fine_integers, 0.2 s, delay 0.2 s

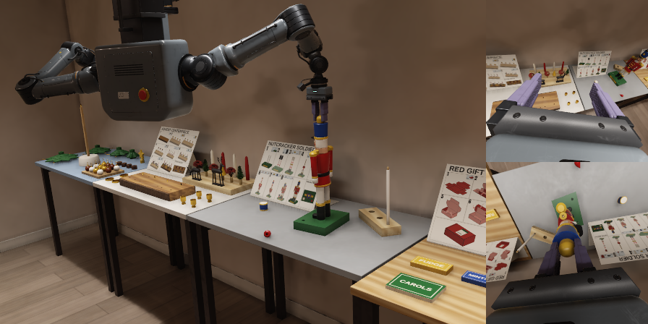R 417 -503 1233, 0 0 -100, 31 95 0, 30. L 385 452 1428, 69 -55 -48, -62 -78 0, 94. Base. Camera -1369 -1187 1532, 84 49 -23, 49 -87 -7
41657,-50303,123269,5006,30984,-19,2953,38461,45194,142781,23102,-8053,13686,9400,0,0,0

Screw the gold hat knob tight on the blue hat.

41599,-50354,123278,10824,29461,-24,2118,38463,45193,142802,23100,-8054,13686,9400,1,0,-2
